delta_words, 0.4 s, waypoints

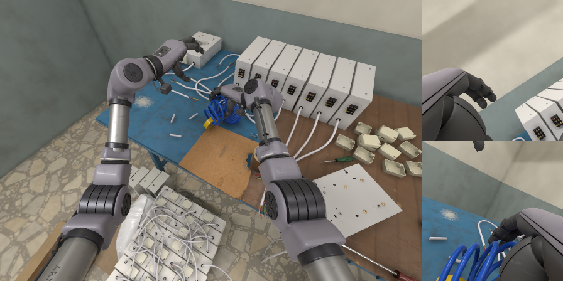R 30 519 539, -40 90 18, -53 -39 75, 70, tips 15 4 124, 24 89 125, 5 88 126, -14 81 122, -35 80 109. L -58 343 549, 47 71 53, -40 71 -58, 81, tips 15 1 124, 25 -94 126, 5 -94 125, -11 -40 66, -27 -38 59. Base. Head 6 54. Camera 647, 0 81 58, 100 0 0

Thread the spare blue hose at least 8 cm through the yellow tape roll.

R left 26 down 64 near 20 tipaway 0 close 15t500506500i500496500m500498500r500499500l500500500 L right 0 open 1t500500500i500500500m500499501r500500500l500500500 B500500500
